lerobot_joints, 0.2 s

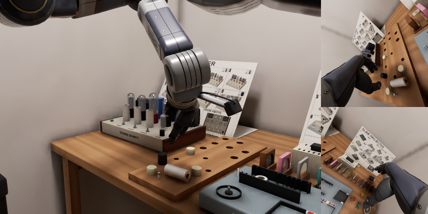R joints 65 79 -52 106 67 -98 28, 481 -314 332, 0 0 -100, 100 0 0, 96, tips 15 -12 123, 21 106 124, 4 106 125, -13 107 122, -28 104 102. L joints -7 96 -125 107 68 -106 132, 378 90 124, 2 45 -89, -92 -35 -20, 35, tips 15 -22 124, 24 -71 125, 6 -71 125, -10 -40 66, -21 -40 59. Torso joints 619. Base. Camera -147 -355 342, 71 67 -22, 69 -73 0
{"right_j1.pos": 64.7, "right_j2.pos": 78.8, "right_j3.pos": -51.9, "right_j4.pos": 105.6, "right_j5.pos": 67.1, "right_j6.pos": -97.7, "right_j7.pos": 27.5, "right_grip.pos": 100, "right_thumb_x.pos": 15.0, "right_thumb_y.pos": -12.0, "right_thumb_z.pos": 123.1, "right_index_x.pos": 21.1, "right_index_y.pos": 105.6, "right_index_z.pos": 124.2, "right_middle_x.pos": 4.0, "right_middle_y.pos": 106.3, "right_middle_z.pos": 125.3, "right_ring_x.pos": -12.5, "right_ring_y.pos": 106.7, "right_ring_z.pos": 121.6, "right_little_x.pos": -28.1, "right_little_y.pos": 104.4, "right_little_z.pos": 102.2, "left_j1.pos": -7.0, "left_j2.pos": 96.3, "left_j3.pos": -124.6, "left_j4.pos": 107.2, "left_j5.pos": 67.6, "left_j6.pos": -105.8, "left_j7.pos": 131.8, "left_grip.pos": 36, "left_thumb_x.pos": 15.2, "left_thumb_y.pos": -21.5, "left_thumb_z.pos": 124.2, "left_index_x.pos": 23.8, "left_index_y.pos": -71.3, "left_index_z.pos": 125.4, "left_middle_x.pos": 5.8, "left_middle_y.pos": -71.4, "left_middle_z.pos": 124.7, "left_ring_x.pos": -10.1, "left_ring_y.pos": -40.2, "left_ring_z.pos": 66.0, "left_little_x.pos": -21.2, "left_little_y.pos": -39.5, "left_little_z.pos": 59.3, "t1.pos": 619.1, "forward.pos": 0.0, "left.pos": 0.0, "turn_left.pos": 0.0}

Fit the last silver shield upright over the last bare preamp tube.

{"right_j1.pos": 64.7, "right_j2.pos": 78.7, "right_j3.pos": -52.0, "right_j4.pos": 105.7, "right_j5.pos": 67.0, "right_j6.pos": -97.6, "right_j7.pos": 27.6, "right_grip.pos": 100, "right_thumb_x.pos": 14.9, "right_thumb_y.pos": -12.0, "right_thumb_z.pos": 123.1, "right_index_x.pos": 21.1, "right_index_y.pos": 105.6, "right_index_z.pos": 124.3, "right_middle_x.pos": 3.9, "right_middle_y.pos": 106.3, "right_middle_z.pos": 125.3, "right_ring_x.pos": -12.6, "right_ring_y.pos": 106.7, "right_ring_z.pos": 121.6, "right_little_x.pos": -28.2, "right_little_y.pos": 104.3, "right_little_z.pos": 102.2, "left_j1.pos": -10.9, "left_j2.pos": 96.0, "left_j3.pos": -126.8, "left_j4.pos": 106.4, "left_j5.pos": 67.5, "left_j6.pos": -104.0, "left_j7.pos": 130.2, "left_grip.pos": 36, "left_thumb_x.pos": 15.2, "left_thumb_y.pos": -21.2, "left_thumb_z.pos": 124.3, "left_index_x.pos": 24.5, "left_index_y.pos": -71.8, "left_index_z.pos": 125.2, "left_middle_x.pos": 5.7, "left_middle_y.pos": -71.9, "left_middle_z.pos": 124.9, "left_ring_x.pos": -10.1, "left_ring_y.pos": -40.2, "left_ring_z.pos": 65.7, "left_little_x.pos": -21.3, "left_little_y.pos": -39.5, "left_little_z.pos": 58.6, "t1.pos": 620.0, "forward.pos": -0.1, "left.pos": 0.0, "turn_left.pos": 0.0}
